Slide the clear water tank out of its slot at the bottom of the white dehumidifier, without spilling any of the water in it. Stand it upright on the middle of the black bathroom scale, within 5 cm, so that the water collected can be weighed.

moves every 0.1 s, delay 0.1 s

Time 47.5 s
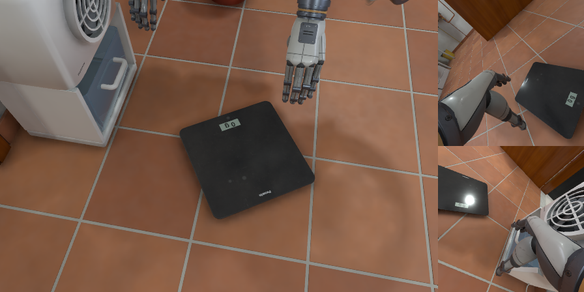C560 R458663449499600500480500402096t515488623i521606624m504606625r487607622l472604602e518613506 L540660387500600501520499598096t515512623i521394624m504394625r487393622l472396602e604634436

hold
Re497494505
Re491484513
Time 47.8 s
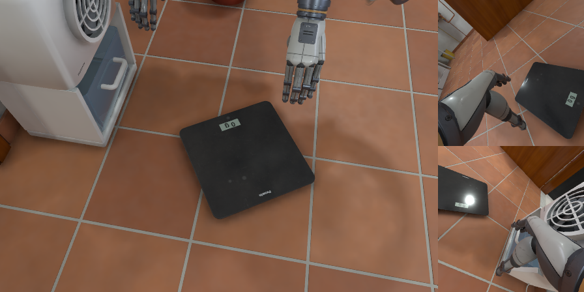C560 R458663449499600500480500402096t515488623i521606624m504606625r487607622l472604602e517612506 L540660386500600501520499598096t515512623i521394624m504394625r487393622l472396602e604634436

R500500501e487477518
Re485475517
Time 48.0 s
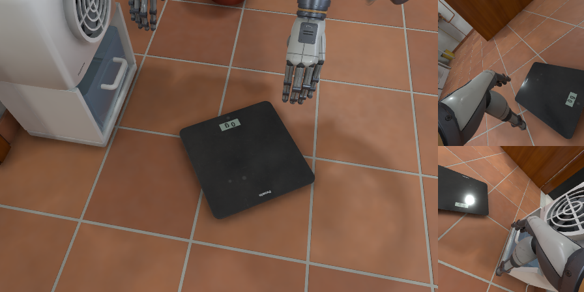C560 R458663449499600501480500402096t515488623i521606624m504606625r487607622l472604602e515607510 L540660387500600501520499598096t515512623i521394624m504394625r487393622l472396602e604634436

Re484474515
Re484474513
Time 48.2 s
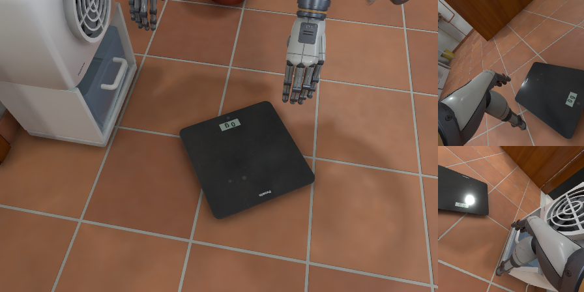C560 R458663449499600500480500402096t515488623i521606624m504606625r487607622l472604602e513604512 L540660387500600501520499598096t515512623i521394624m504394625r487393622l472396602e604634436

R502503498499501501500 L505498497
R505507495498501502500 L511495493
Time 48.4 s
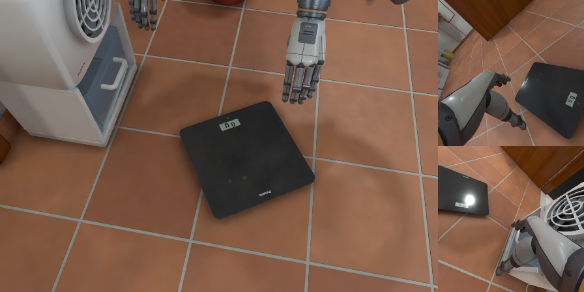C560 R458664449499600500480500402096t515488623i521606624m504606625r487607622l472604602e509598515 L541659386500600501520499598096t515512623i521394624m504394625r487393622l472396602e605634435

R508510490495503503500 L520490486
R509512487493505504500 L529486481
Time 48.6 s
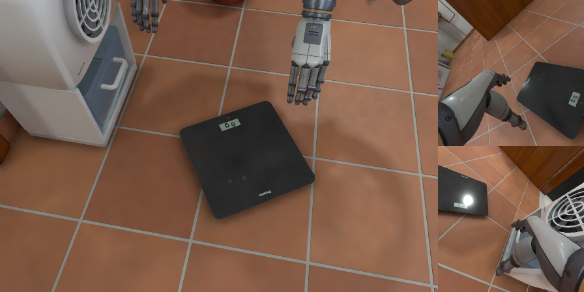C560 R460666447497600497478496403096t515488623i521606624m504606625r487607622l472604602e512600514 L545657383500600501520499598096t515512623i521394624m504394625r487393622l472396602e607634434

R508515486492506505500 L534484478
R505515486492508506500 L534484478e526497478
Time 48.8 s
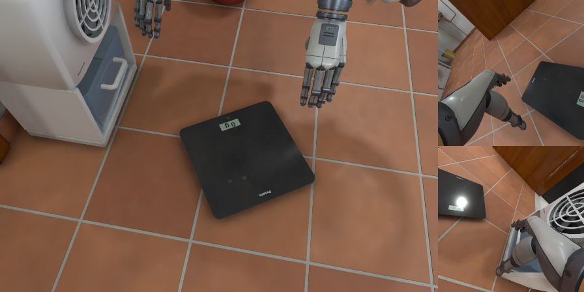C560 R461669444493599491474490404096t515488623i521606624m504606625r487607622l472604602e517604513 L552654379500600501520499598096t515512623i521394624m504394625r487393622l472396602e611634432

R502515486492509506500 L533484478e529495475
R499515487492510506500 L531485479e520496486
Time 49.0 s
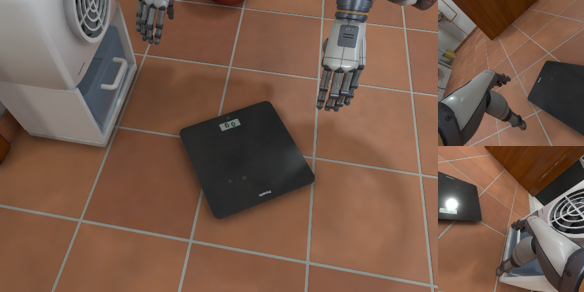C560 R462671441489599487469484406096t515488623i521606624m504606625r487607622l472604602e520606511 L558651375500600501520499598096t515512623i521394624m504394625r487393622l472396602e615634429

R496514488492511506500 L525488483e511497495
R495513489493511506500 L517493490e507499498
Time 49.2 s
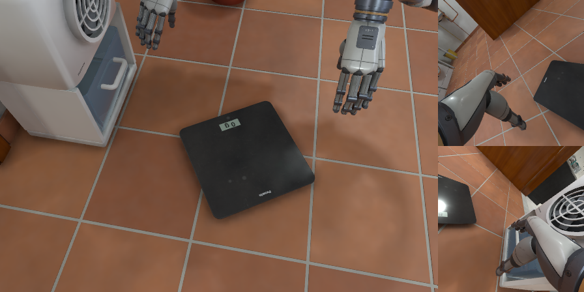C560 R461675438482597481461475411096t515488623i521606624m504606625r487607622l472604602e526611507 L565648370500600501520499598096t515512623i521394624m504394625r487393622l472396602e620632425

R495512489493511506500e508509491 L508497495
R496512489493511506500e500505496 L503499498
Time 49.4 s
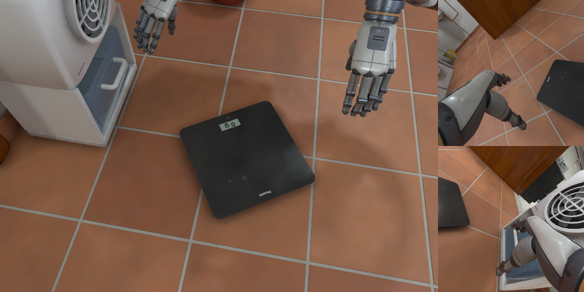C560 R459678435476594478455469416096t515488623i521606624m504606625r487607622l472604602e528613504 L567647369500600501520499598096t515512623i521394624m504394625r487393622l472396602e621632425

R496510490494511506500e497504497
R496510489494511506500e495505496
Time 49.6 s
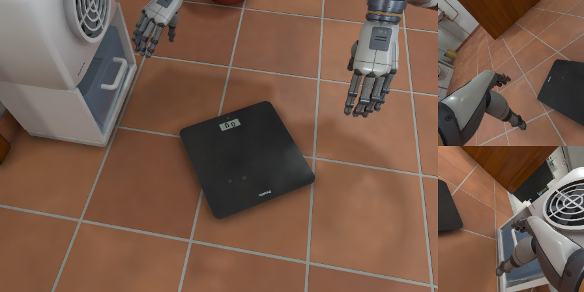C560 R458680434471593476451464420096t515488623i521606624m504606625r487607622l472604602e528614504 L567647368500600501520499598096t515512623i521394624m504394625r487393622l472396602e621632425

R495509490494511506500e483501501
R496509491494512505500e481501500
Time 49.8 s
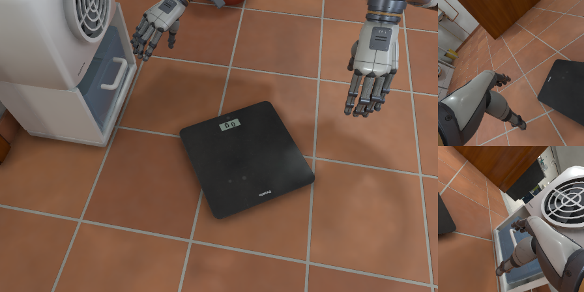C560 R457682430463589474446457428096t515488623i521606624m504606625r487607622l472604602e524615504 L567647368501600501520499598096t515512623i521394624m504394625r487393622l472396602e621632425

R497508492495512505500e493507492
R497506490495512505500e501512487
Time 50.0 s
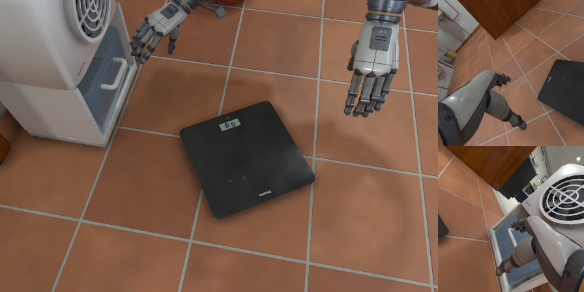C560 R456684428458587474441452435096t515488623i521606624m504606625r487607622l472604602e522616502 L567647368500600501520499598096t515512623i521394624m504394625r487393622l472396602e621632425

R497506490495512505500e501513485
R496506490495513506500e499513484
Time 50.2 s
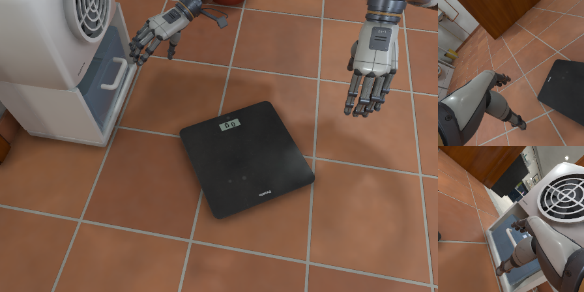C560 R455685426452584475437447442096t515488623i521606624m504606625r487607622l472604602e522619499 L567647368501600501520499598096t515512623i521394624m504394625r487393622l472396602e621632425

R496505490495513506500e498514482
R496504490496513506500e499514481
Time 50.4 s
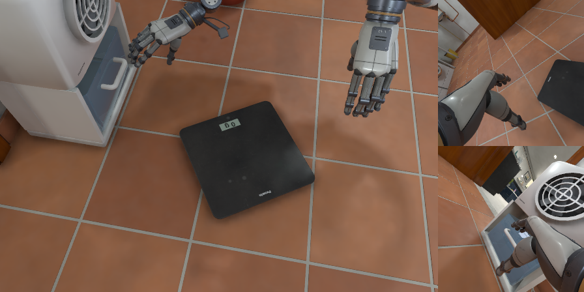C560 R454686424446581477435442451096t515488623i521606624m504606625r487607622l472604602e522622495 L567647368501600501520499598096t515512623i521394624m504394625r487393622l472396602e621632425

R496503490496514505500e499513480
R496502491496514505500e498513478
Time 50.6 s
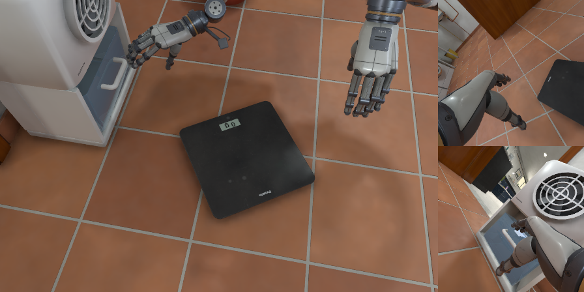C560 R453687423442578479433439458096t515488623i521606624m504606625r487607622l472604602e522623493 L567647368501600501520499598096t515512623i521394624m504394625r487393622l472396602e621632425

R497502491496514506500e498512477
R497501490496514506500e497512475
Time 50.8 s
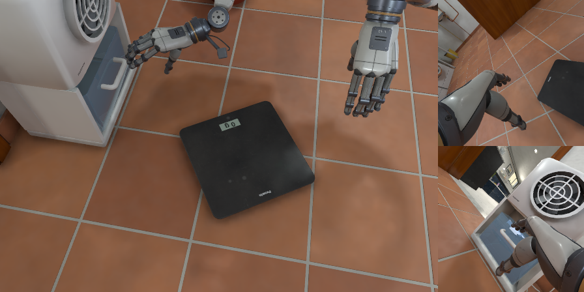C560 R452687421435574485432434469096t515488623i521606624m504606625r487607622l472604602e521627486 L567647368501600501520499598096t515512623i521394624m504394625r487393622l472396602e621632425

R497499491496514506500e497511474
R497498491496515506500e497510472
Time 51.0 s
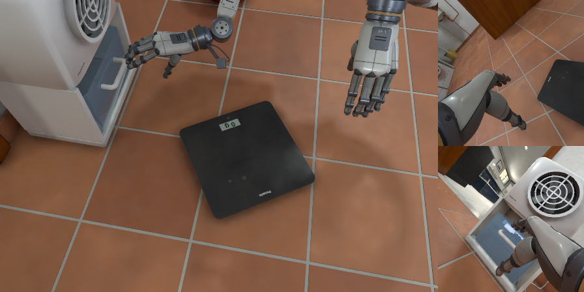C560 R451687419431572488432431476096t515488623i521606624m504606625r487607622l472604602e521629483 L567647368501600501520499598096t515512623i521394624m504394625r487393622l472396602e621632425

R499497491497515506500e497510471
R499496491497515506500e496508470
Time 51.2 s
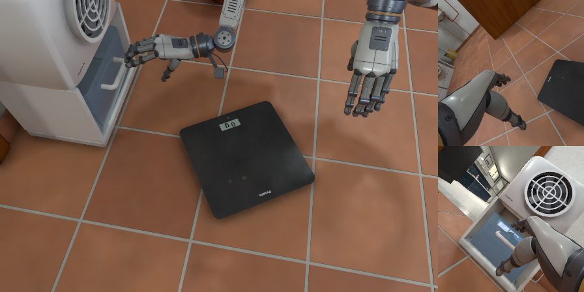C560 R450687418427568494433427486096t515488623i521606624m504606625r487607622l472604602e520631477 L567647368501600501520499598096t515512623i521394624m504394625r487393622l472396602e621632425

R498494491497516507500e495507467
R496492492497517507500e497505464
